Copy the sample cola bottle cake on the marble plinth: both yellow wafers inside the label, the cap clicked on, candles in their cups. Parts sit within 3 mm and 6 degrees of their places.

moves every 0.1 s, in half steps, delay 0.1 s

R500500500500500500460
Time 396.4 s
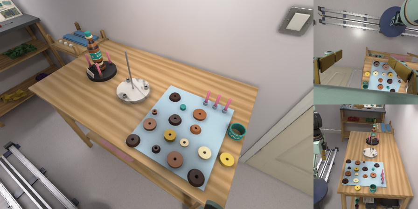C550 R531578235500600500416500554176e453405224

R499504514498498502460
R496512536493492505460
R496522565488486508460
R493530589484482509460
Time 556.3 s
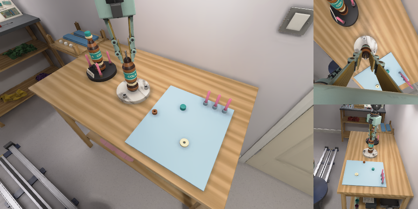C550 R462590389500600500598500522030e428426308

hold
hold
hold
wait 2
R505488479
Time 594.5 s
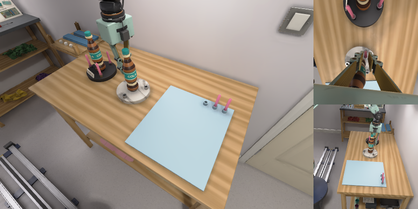C550 R454618404500600500569500573025e428445330

hold
hold
R485488513
R471474528
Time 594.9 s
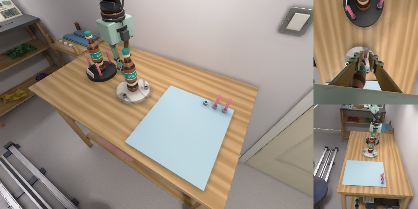C550 R454618404500600500569500573025e428445330

R468464544
R479466549
R510474547
R543482536
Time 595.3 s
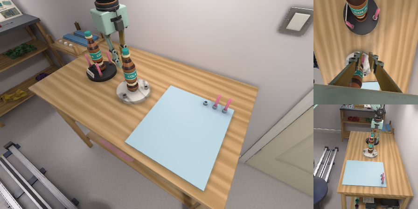C550 R449610414501600499569500572025e424445332

R577492513
R595494486
R602496463
R601498451
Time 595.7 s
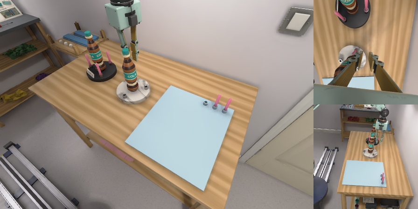C550 R465608414500600499569501573025e431448331

R598500444
R599498442
R597498440
R595500441
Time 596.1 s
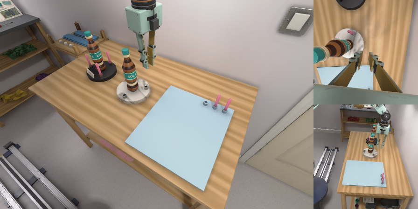C550 R488608401499600501569500573025e447446322

R597502442
R597502442
R597500442
R597500444
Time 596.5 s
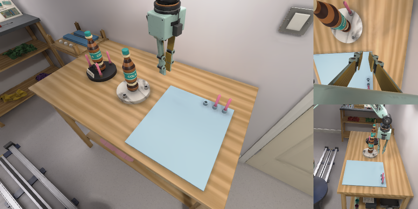C550 R508608389499600501569500573025e458446315

R597500444
R595502443
R595500441
R597500442
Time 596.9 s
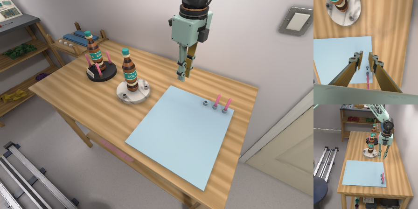C550 R529608376499600500569501573025e470447308

R597500442
R597500444
R594500445
R587502448
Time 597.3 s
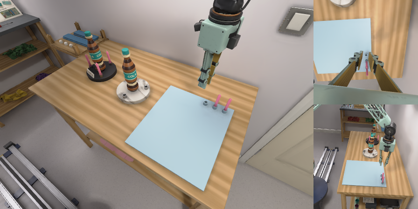C550 R549608364499600500569501573025e481451301

R571500458
R550500470
R524500485
hold
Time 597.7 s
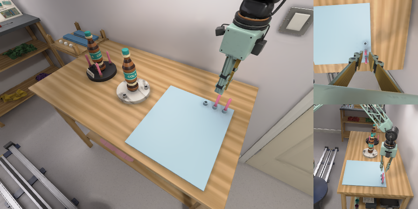C550 R560608357499600500569501573025e488453297

hold
hold
hold
R500520500
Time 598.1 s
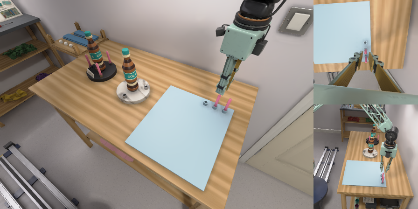C550 R560608357500600500569500573025e487453297

R500540500
R500556502
R500552502
R500540500
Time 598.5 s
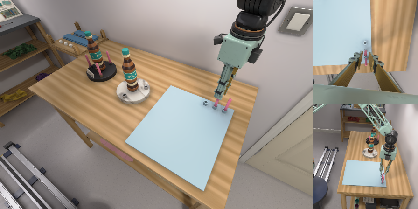C550 R560618358500600500569501573025e490458300

R500530500
hold
R500504500
hold
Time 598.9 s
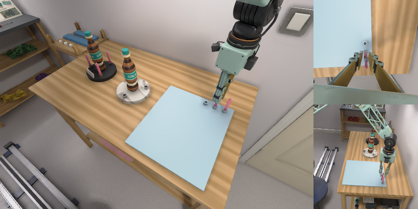C550 R560622358500600500569500573025e491460301

hold
R500498500500500500482
R500498500
hold
hold
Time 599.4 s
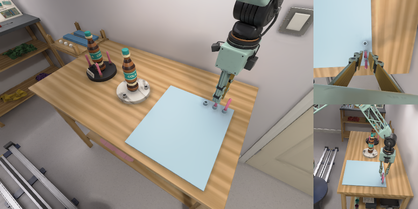C550 R560622358500600500569500573021e491460301

hold
hold
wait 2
R500476500500500500490
R498452500
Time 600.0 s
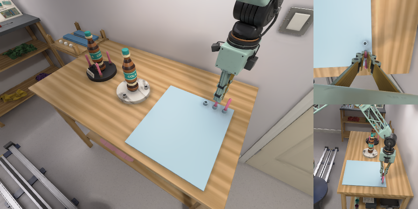C550 R560622358500600500569500573011e491459300

R491434502
R480440508500498500500
R455458519498496502500
R430476528498494502500
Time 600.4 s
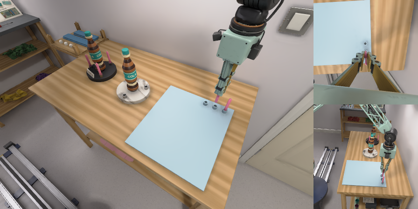C550 R557609359501600501568499573010e484451298

R410490535498492502500
R400492537500490502500
R395492540500490502500
R397492541500490502500
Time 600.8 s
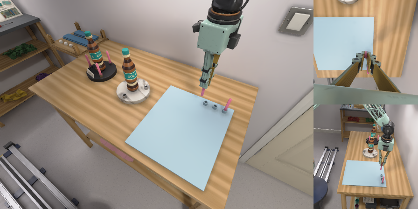C550 R538606366501600500564499577010e472445303

R395492538499490504500
R395492538501490504500
R397494541501490504500
R397494541499490504500
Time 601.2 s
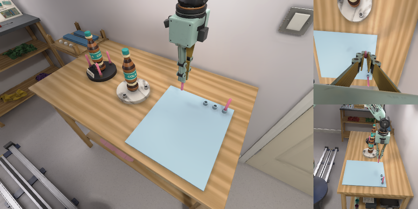C550 R519605373501600500559499581010e463441306

R397492541499490504500
R395492538502490502500
R397494539502492502500
R404498536501492504500
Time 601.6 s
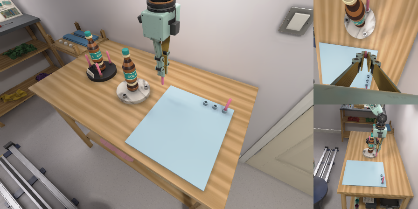C550 R497603382501600500552499585010e450437311

R424510530499492504500
R446528521
R471542512501498504500
R489544506
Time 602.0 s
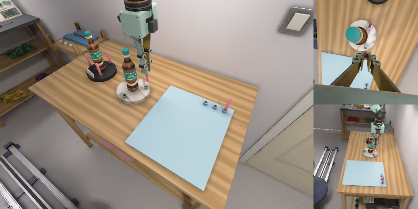C550 R479607389501600499548500588010e441438317

R498528502
R500512500
hold
hold
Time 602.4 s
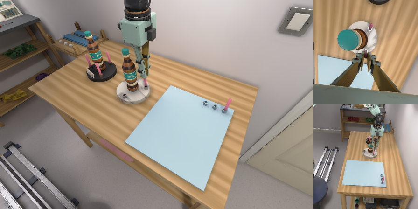C550 R479612389500600500548500588010e442440319

hold
hold
R500502500
R500506500
R500510500
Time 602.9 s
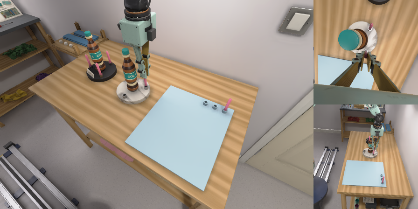C550 R479612389500600500548500588010e442440319

R500512502
R500510500
R500510500
R500512500
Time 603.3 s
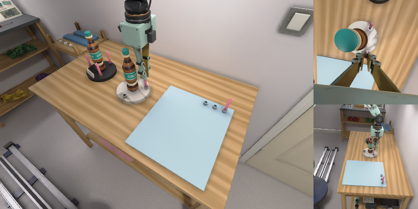C550 R479614389500600500548500588010e443441320

R500512500
R500512500
R500510500
R500508500
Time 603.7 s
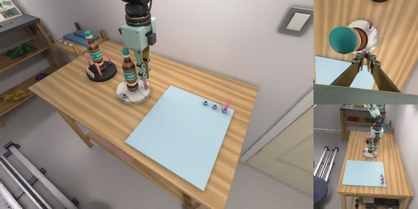C550 R479617389500600500548500588010e444443321

R500504500
hold
hold
R500500500500500498515
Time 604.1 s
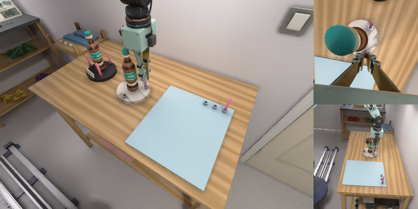C550 R479618389500600500548500588010e444443321

hold
R500500500500500500500
hold
hold
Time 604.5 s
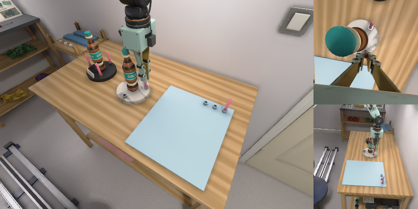C550 R479618389500600500548500588011e443443321

hold
hold
hold
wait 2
R516488491
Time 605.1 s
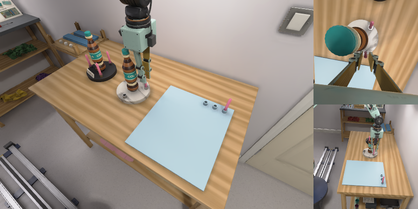C550 R479618389500600500548500588026e444443321

R537474482
R560466468
R578468462
R591478459
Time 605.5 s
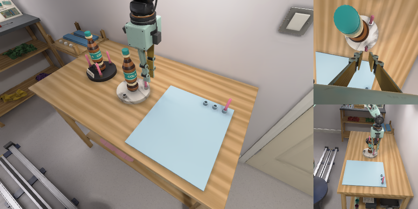C550 R488613384500600500548500588026e449440315

R599488461
R601498461
R601498461
R599496459
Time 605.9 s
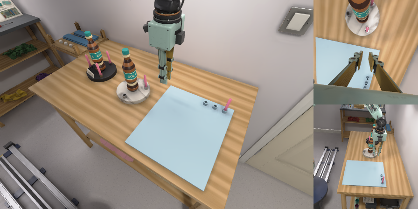C550 R508610376499600501548500588026e461442309

R599498459
R601500461
R601498461
R601496461
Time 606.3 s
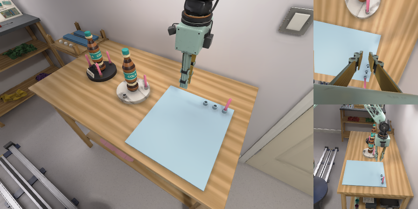C550 R527609369499600500548500588026e470444304

R599496461
R601498461
R599498461
R597498462
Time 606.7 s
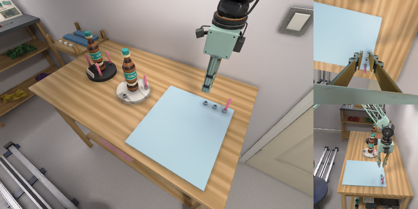C550 R548609360498600500548501588026e481449299

R590500465
R572498473
R549500480
R525500491
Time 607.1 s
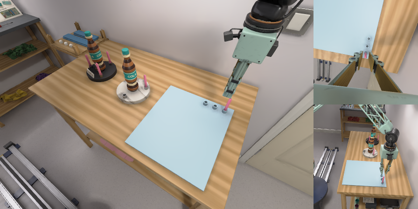C550 R566608353498600500548501588026e491455294

hold
hold
hold
hold
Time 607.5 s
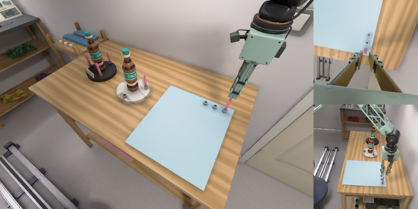C550 R570608352500600500548500588026e493456294

hold
R500520500
R500540500
R500556500
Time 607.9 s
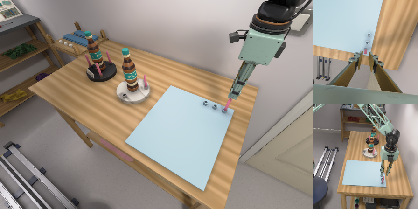C550 R569611351500600500548500588026e494457294

R500552498
R500540498
R500528500
R498514500
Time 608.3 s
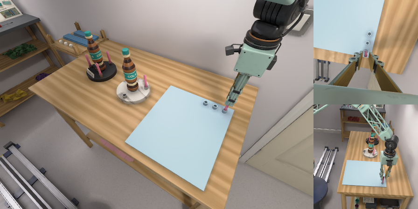C550 R570620351500600500548500588026e496462296

R500506500
hold
hold
R500500500500500500482
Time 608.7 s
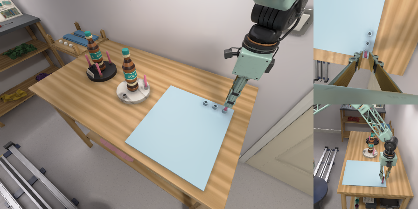C550 R570622351500600500548500588026e496462296

hold
hold
hold
hold
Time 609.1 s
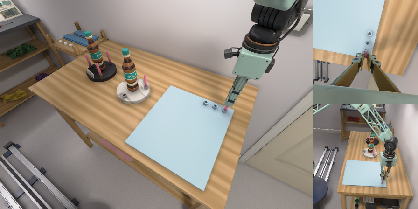C550 R570622351500600500548500588010e496462296

hold
R500476500
R498452500500500500490
R490434500500498500500
R479438502500494500500
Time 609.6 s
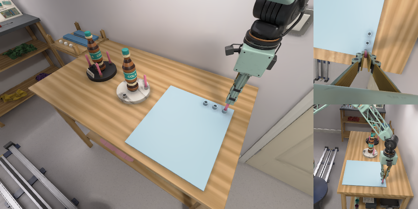C550 R569617351500600500548500588011e495459295

R452454504498488502500
R427470506498482502500
R406484508498476502500
R394484505498474502500
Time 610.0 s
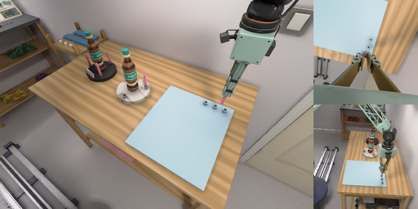C550 R560607352501600501541499591010e487450294

R390486506500472502500
R390488506499472504500
R390486506499472506500
R390486506499472506500
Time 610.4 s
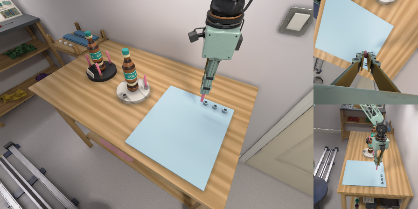C550 R538604353502600501521499598010e473439294

R390488504497474503500
R390488506497474503500
R390486508499472504500
R391488511499472506500
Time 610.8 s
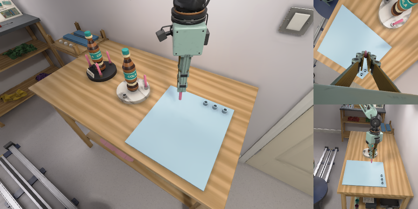C550 R511601355502600500499500600010e455428295

R392490515499472506500
R393494519499472504500
R392496525499472504500
R393500531499472504500
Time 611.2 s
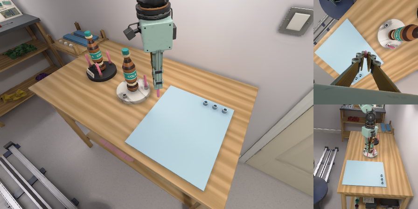C550 R491599357502600500481500598010e446424296

R395504540499474504500
R398506545499474504500
R405510551501474504500
R413516552501476504500
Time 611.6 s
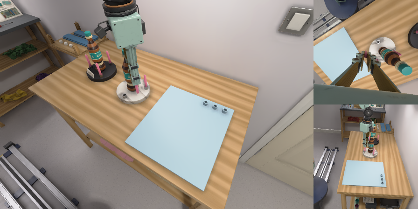C550 R467600366502600499460502591010e431423302

R431528544501482504500
R452542532501486504500
R477550520
R492546508
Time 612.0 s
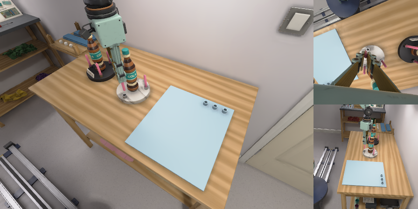C550 R453607374501600498448502585010e427428311

R499528504503500503500
hold
hold
hold
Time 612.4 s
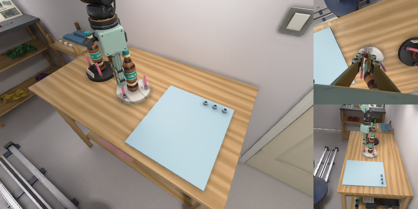C550 R453611375500600500448500585010e428430313

hold
hold
R500502500
R500508500
R502512500
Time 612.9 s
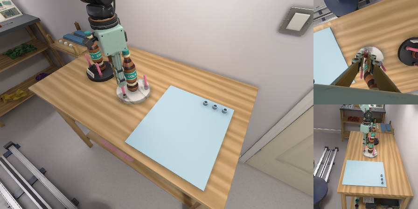C550 R453612375500600500448500585010e428430313

R502512500
R500510500
R498510500
R500512500
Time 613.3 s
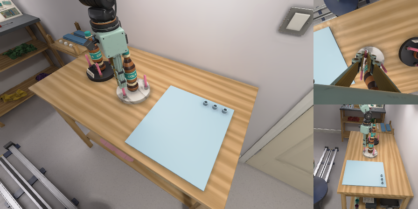C550 R453614375500600500448500585010e429431315

R500512500
R500512500
R500510500
R500508500
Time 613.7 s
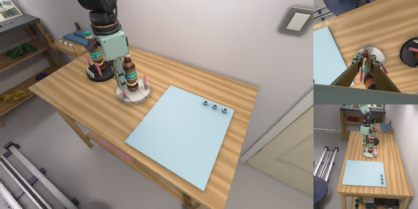C550 R453617375500600500448500585010e430433316

hold
hold
hold
R500500500500500500515
hold
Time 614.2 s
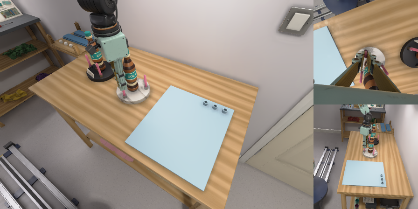C550 R453618375500600500448500585010e430433317

hold
hold
hold
hold
